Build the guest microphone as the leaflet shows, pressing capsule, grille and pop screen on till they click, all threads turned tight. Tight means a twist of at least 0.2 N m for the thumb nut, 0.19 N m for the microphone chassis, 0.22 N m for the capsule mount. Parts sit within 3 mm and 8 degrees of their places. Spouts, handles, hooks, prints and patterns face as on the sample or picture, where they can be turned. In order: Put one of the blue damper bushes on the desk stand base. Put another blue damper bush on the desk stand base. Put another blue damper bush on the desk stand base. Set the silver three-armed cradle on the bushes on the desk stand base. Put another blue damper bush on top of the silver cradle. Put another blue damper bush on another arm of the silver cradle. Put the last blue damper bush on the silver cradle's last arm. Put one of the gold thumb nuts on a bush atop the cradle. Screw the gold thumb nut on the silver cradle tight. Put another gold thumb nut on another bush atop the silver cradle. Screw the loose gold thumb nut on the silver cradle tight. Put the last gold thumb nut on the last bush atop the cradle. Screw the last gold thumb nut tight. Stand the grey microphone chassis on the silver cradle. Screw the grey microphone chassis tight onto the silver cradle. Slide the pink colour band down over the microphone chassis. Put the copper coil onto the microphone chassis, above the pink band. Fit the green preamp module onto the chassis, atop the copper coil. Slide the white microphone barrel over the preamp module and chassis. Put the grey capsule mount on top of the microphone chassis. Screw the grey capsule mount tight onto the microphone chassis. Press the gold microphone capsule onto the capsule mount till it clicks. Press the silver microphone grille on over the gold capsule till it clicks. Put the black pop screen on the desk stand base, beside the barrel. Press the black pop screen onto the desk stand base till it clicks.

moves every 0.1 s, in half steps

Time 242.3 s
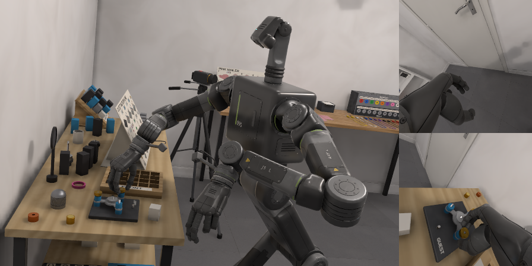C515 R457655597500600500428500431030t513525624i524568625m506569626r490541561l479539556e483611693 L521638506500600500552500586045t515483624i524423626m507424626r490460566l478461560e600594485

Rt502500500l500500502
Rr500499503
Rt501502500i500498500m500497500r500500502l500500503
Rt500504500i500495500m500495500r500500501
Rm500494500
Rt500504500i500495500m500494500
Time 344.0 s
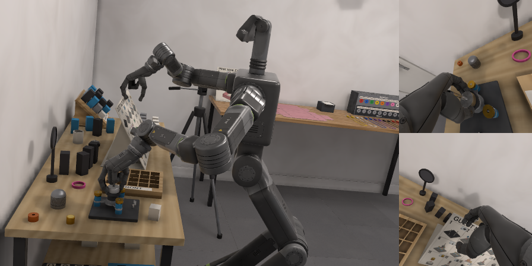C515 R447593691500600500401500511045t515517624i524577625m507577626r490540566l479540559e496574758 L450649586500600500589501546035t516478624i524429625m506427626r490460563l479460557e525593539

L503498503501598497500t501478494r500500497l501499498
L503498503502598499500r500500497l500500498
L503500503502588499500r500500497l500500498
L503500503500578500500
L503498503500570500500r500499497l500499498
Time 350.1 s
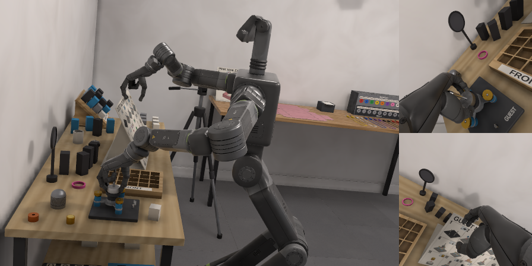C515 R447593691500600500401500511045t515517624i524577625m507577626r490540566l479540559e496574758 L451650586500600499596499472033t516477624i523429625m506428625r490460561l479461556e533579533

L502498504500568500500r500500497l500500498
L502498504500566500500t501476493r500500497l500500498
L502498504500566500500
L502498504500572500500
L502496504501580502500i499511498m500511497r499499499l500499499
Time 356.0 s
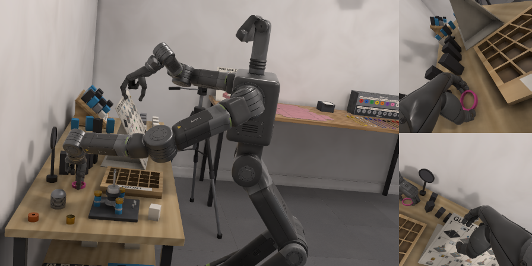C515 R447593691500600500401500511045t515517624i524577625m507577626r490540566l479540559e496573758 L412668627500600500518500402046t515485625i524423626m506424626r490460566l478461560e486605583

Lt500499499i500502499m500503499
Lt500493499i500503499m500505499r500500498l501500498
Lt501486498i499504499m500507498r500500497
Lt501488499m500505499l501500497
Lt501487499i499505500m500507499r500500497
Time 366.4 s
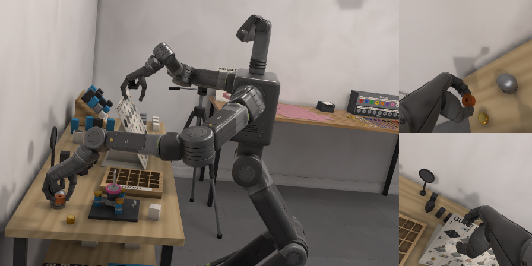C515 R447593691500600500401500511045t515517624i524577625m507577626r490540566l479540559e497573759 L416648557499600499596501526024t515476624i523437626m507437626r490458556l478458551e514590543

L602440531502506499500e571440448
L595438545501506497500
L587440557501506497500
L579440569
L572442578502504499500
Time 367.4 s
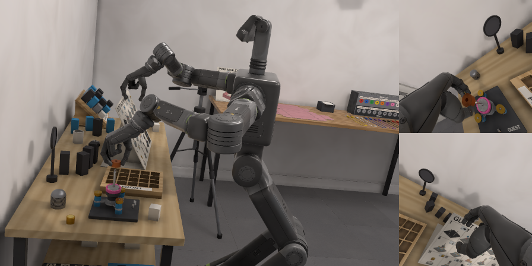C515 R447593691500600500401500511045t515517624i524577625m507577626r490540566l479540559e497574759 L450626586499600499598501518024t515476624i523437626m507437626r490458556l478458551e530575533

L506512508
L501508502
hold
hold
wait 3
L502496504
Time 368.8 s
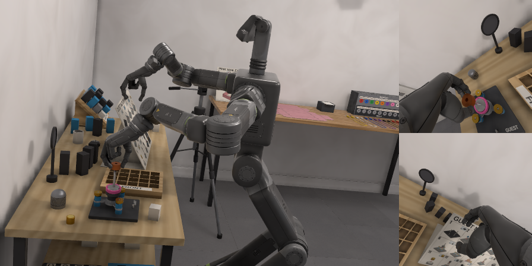C515 R447593691500600500401500511045t515517624i524577625m507577626r490540566l479540559e497574759 L450629586500600500598500518023t515476624i524438625m506438626r490458556l478458551e529577534

L501512502t501481495
L503508501
L503502501
hold
hold
L502506504
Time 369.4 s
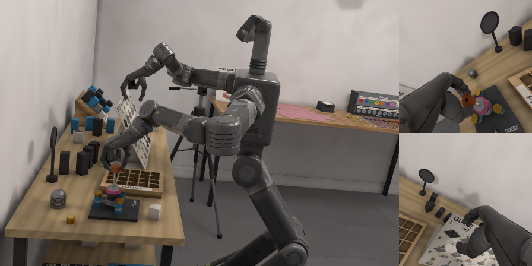C515 R447593691500600500401500511045t515517624i524577625m507577626r490540566l479540559e497574758 L450631586500600500598500518023t515476624i524438625m506438626r490457556l478458551e529577534

L502514504
hold
L503504501
hold
hold
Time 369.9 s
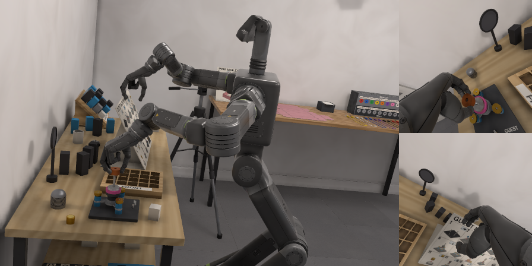C515 R447593691500600500401500511045t515517624i524577625m507577626r490540566l479540559e497574758 L450633586500600500598500518023t514476624i524438625m506438626r490457556l478458551e529578534

L503506501
L503516501
L503522501
L502522504
L502522504
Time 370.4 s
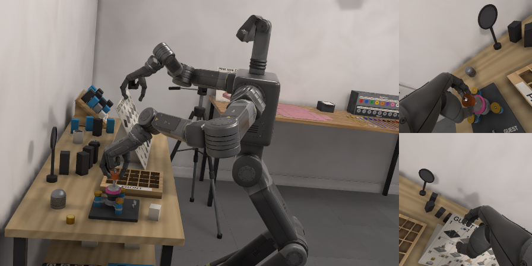C515 R447593691500600500401500511045t515517624i524577625m507577626r490540566l479540559e497574759 L450638586500600500598500518023t514476624i524438625m506438626r490457556l478458551e529579534

L503522501
L503522501
L503522501
L501520502
L501514502
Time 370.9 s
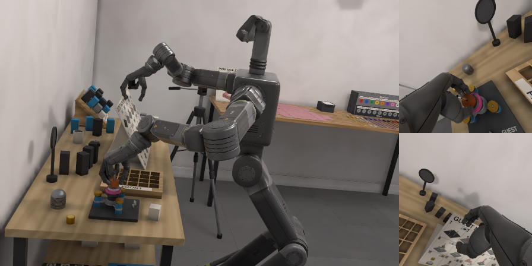C515 R447593691500600500401500511045t515517624i524577625m507577626r490540566l479540559e497574759 L450644586500600500598500518023t514476624i524438625m506438626r490457556l478458551e528581534

L501506502
hold
L503498503
hold
R502498504t500497500i500503500m500502500 Lt502486497i499507498m500507497
R502496514t500491500i500509500m500508500 L503496501t501495499i500502499m500503499
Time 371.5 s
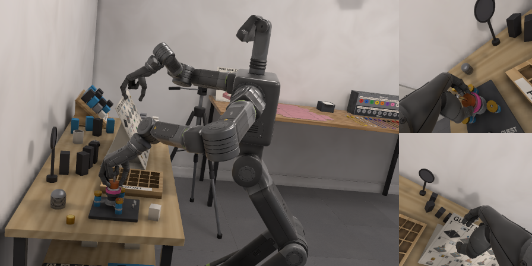C515 R447593691500600501401500511046t515516624i524577625m507578626r490540566l479540559e497574759 L450645586500600500598500518023t514476624i524438625m506438626r490457556l478458551e528581535

R500494530498498501500t500486500i500513500m500513499 L503494501t500501500i500499500m500499500
R496492558498496501500t500486500i500514500m500514500 Lt500501500i500499500m500499500
R494488583500494500500 L502490504t500502500i500498500m500498500
R492486603500494500500 L500476506500502500500t500502500i500498500m500498500
R489484613500494500500 L498456510500506500500t500505500i500493500m500493500r500501501l500501501
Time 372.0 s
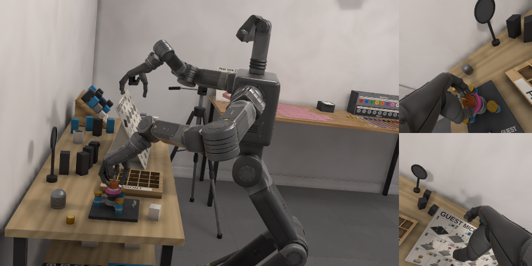C515 R446591704500600500400500508078t515500624i524594625m507594626r490540566l479540559e504574770 L450644587500600500598500518029t515479624i524435625m506435626r490457556l478458551e528581534

R489484618500496500500 L490432524500510500500t500508500i500489500m500488499r500501504l500500503
R488484616500496500500e555494559 L483414537500512500500t500505500l501502505
R489484618500494500500e559492558 L476406551500514500500t501500500r500501507l500501503
R487482618500494500500 L475408554500512500500m500499500r500501505l501502503
R488484620500496500500 L480424550500510500500r500501504l501501503
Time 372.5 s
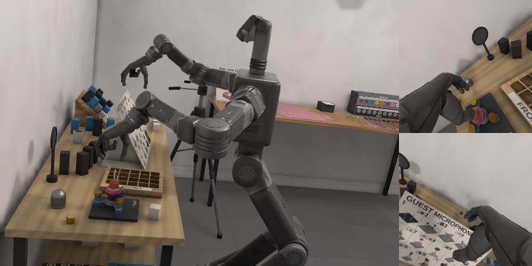C515 R442587737500600500400500502080t515500624i524594625m507594626r490540566l479540559e518574786 L445623596500600500600500508045t515484624i524424625m506423625r490460564l478460556e521582538

R488484616500496500500 L485446537500508500500r500500502e462498518
R490484615500494500500 L493470518l500500502e479498511
R490482615501494502500 L498488505r500500501e493496503
R491484617501496502500 Le498500501
R489486613500496500500
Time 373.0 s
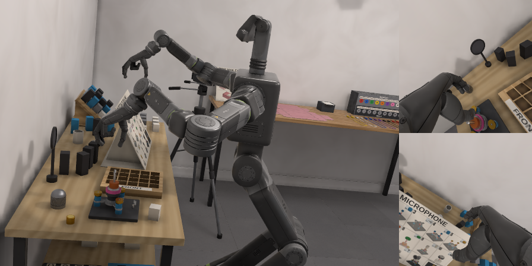C515 R439584767500600500400500498080t515500624i524594625m507594626r490540566l479540559e528572792 L443615601500600500600500504044t515483624i524424625m506423625r490460566l479461559e515581540

R490496615500494500500
R488508611501494502500
R490534604503496501500
R491558591503496501500
R495584570502494499500
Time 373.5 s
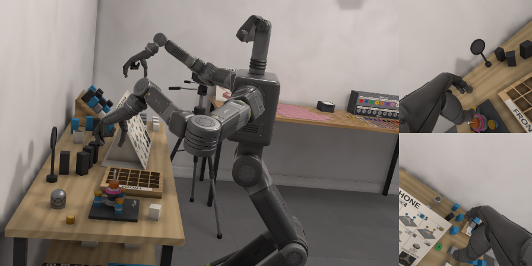C515 R436588793500600500400500494080t515500624i524594625m507594626r490540566l479540559e529573793 L443616601500600500600500504044t515483624i524424625m506423625r490460566l479461559e515581540

R498600546500494500500e518532506
R499610524501494502500
R502614510501496502500
R503616501500496500500
R502612499500494500500
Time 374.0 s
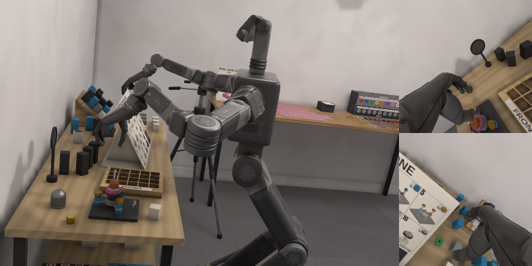C515 R435615802500600500401500489080t515500624i524594625m507594626r490540566l479540559e533584794 L443616601500600500600500504044t515483624i524424625m506423625r490460566l479461559e515581540

R501614497
R501614497501496502500
R501614497500494500500
R502610499500494500500e490536482
R502594499
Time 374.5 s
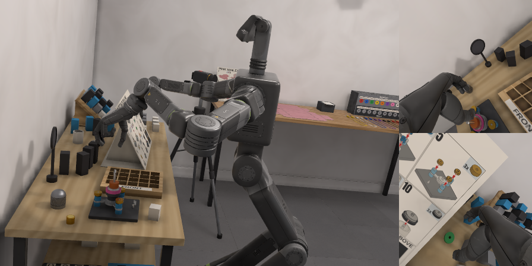C515 R435646802501600499401500484080t515500624i524594625m507594626r490540566l479540559e533595790 L443616601500600500600500504044t515483624i524424625m506423625r490460566l479461559e515581540

R502574499501498502500
R502546499
R503524501
R502508499
hold
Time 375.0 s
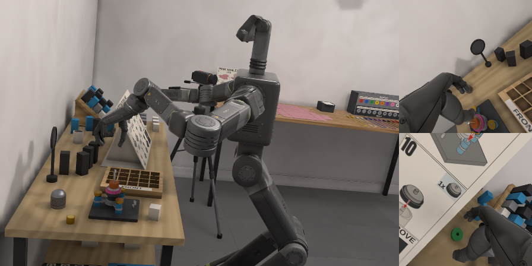C515 R435661802500600500402500482080t515500624i524594625m507594626r490540566l479540559e531599787 L443616601500600500600500504044t515483624i524424625m506423625r490460566l479461559e515581540

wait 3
R502496499
L503500497
R502496499
R502496499
hold
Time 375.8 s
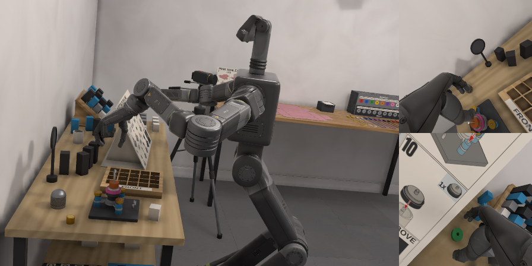C515 R435660802500600500402500482080t515500624i524594625m507594626r490540566l479540559e532599788 L443616601500600500600500504044t515483624i524424625m506423625r490460566l479461559e516581540

hold
R499510498t500505501i500497500m499498500
R499522498t500510501i500492500m499492500
R501530497t500513500i500488500m500488500
R501526497i500488500m500488500
R501520497t500509500i500488500m500488500
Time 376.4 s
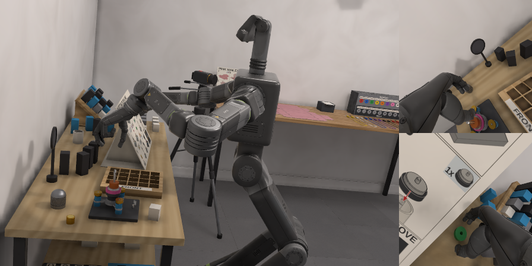C515 R435665802500600499402500482059t515511625i524584625m506584626r490540566l479540559e530602786 L443616601500600500600500504044t515483624i524424625m506423625r490460566l479461559e516581540

R500512500t500510500i500488500m500487500
Rt500509500i500488500m500487500
R502500499t500510500m500494500
Rt500510500i500494500m500494500
Rt501502499i500498499m500497499
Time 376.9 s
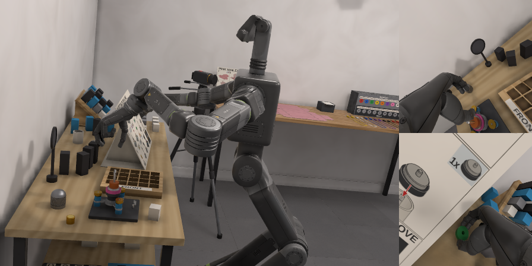C515 R435667801500600500402500482030t514523625i524568626m506568626r490540566l479540559e529602785 L443616601500600500600500504044t515483624i524424625m506423625r490460566l479461559e516581540

Rt501505498i499496499m500495498r500500498l500500499 L500498500
Rt501509497i499495498m500494497r500500497l500500497
Rt501507499i499497500m500497499r500500497
Rt501508498i500497499m500497499r500500497l501501498
Rt501509498r500500497l501501498
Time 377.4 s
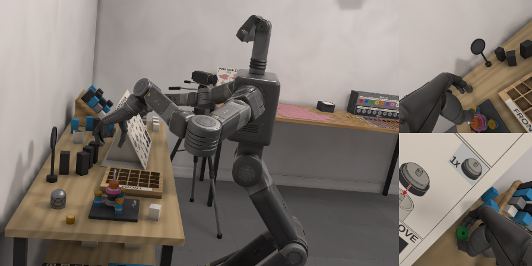C515 R435668802500600500402500482029t515522624i524566625m506566625r490540562l479540556e529602785 L443616601500600500600500504044t515483624i524424625m506423625r490460566l479461559e516581540

Rt501508499r500500497l501501498
R500496500t501506499m500497499r500500497l500500498
R500484500r500501497l500500498
R502468499500498500500i499498500l500500498
R502440499t500507499l500501498
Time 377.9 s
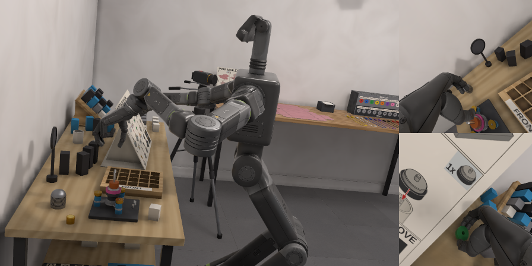C515 R434665802500600500402500482029t515522624i524567625m506566625r490541558l479541553e530601786 L442616601500600500600500504044t515483624i524424625m506423625r490460566l479461559e516581540

R502416499500494500500
R503396501500492500500i500497499r499501499
R502388499500490500500
R502384499500488500500e499450518
R502386499500486500500
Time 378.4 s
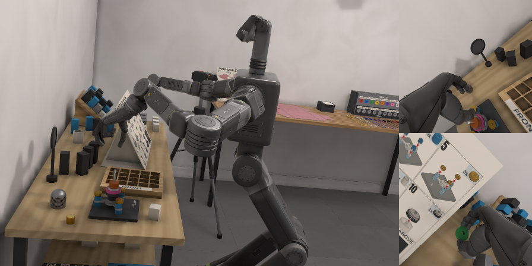C515 R434643802500600500403500476029t515522624i524567625m506566625r490542557l478542552e532592791 L443616601500600500600500504044t515483624i524424625m506423625r490460566l479461559e516581540

R502384499500486500500
R501386497500488500500
R501384497500488500500
R500386494499488498500
R499386481499488498500
